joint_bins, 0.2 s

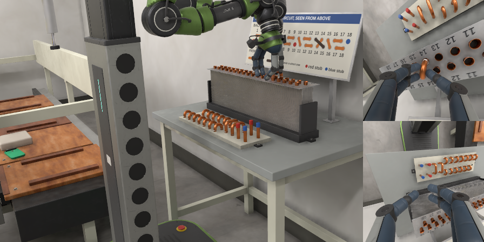R joints 9 -22 123 -22 -97 -102, 318 -258 267, 1 31 -95, 0 95 31, 17, tips 0 -18 145, 12 17 147, -12 17 147. L joints -41 24 66 -23 -94 -80, 491 -124 240, -13 -25 -96, 48 83 -28, 10, tips 0 13 145, 12 -14 146, -12 -14 146. Torso joints 834. Base. Camera -520 -1291 522, 43 86 -29, 88 -46 -7

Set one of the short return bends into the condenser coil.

128 128 130 128 126 127 36 128 128 128 128 128 128 128 128 128 128 127 138 128 120 123 32 128 130 128 128 127 128 128 126 128 128 128 128 128
